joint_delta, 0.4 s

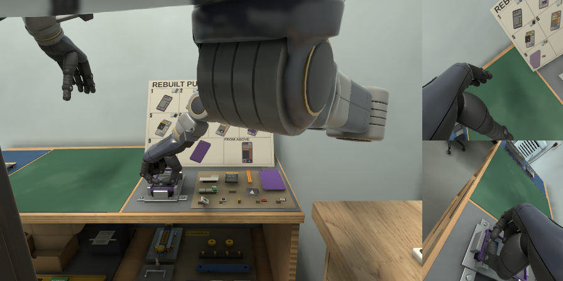R joints 37 72 -95 96 89 -49 -35, 445 -2 37, 10 6 -99, 5 100 6, 0, tips 18 36 106, 19 55 108, 6 45 64, -10 42 57, -22 42 52. L joints 52 99 -64 107 76 -91 53, 489 191 271, 0 0 -100, -100 0 0, 96, tips 15 12 123, 21 -106 124, 4 -106 125, -13 -107 122, -28 -104 102. Torso joints 580. Base. Camera -192 -174 362, 95 6 -31, 5 -100 -3

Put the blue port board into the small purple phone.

R501488495496492508494500t500503498i500496498m500500500r500500500l501500500 B500500500
